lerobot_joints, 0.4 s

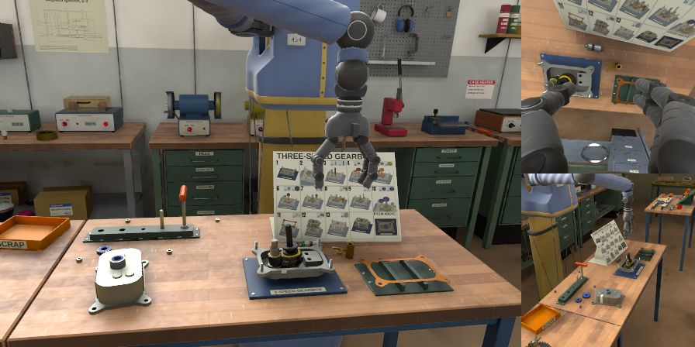R joints 98 20 -110 102 -71 3 74, 725 5 234, 1 2 -100, -13 99 2, 101, tips 0 -66 177, 15 56 178, -15 57 178. Torso joints 917. Base. Camera 1659 -272 552, -95 6 -31, 6 100 2
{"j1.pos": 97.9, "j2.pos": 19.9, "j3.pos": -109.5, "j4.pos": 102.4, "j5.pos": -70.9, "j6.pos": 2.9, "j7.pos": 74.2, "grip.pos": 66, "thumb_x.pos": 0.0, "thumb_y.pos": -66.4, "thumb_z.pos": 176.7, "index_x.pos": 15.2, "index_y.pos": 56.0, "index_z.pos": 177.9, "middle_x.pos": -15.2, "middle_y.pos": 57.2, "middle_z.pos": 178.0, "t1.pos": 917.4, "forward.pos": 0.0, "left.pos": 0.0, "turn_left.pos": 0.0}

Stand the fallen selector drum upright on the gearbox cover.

{"j1.pos": 99.9, "j2.pos": 22.6, "j3.pos": -113.1, "j4.pos": 106.3, "j5.pos": -69.0, "j6.pos": 2.8, "j7.pos": 50.6, "grip.pos": 46, "thumb_x.pos": 0.0, "thumb_y.pos": -52.0, "thumb_z.pos": 176.7, "index_x.pos": 15.2, "index_y.pos": 36.8, "index_z.pos": 177.9, "middle_x.pos": -15.2, "middle_y.pos": 37.9, "middle_z.pos": 178.0, "t1.pos": 919.7, "forward.pos": 0.0, "left.pos": 0.0, "turn_left.pos": 0.0}
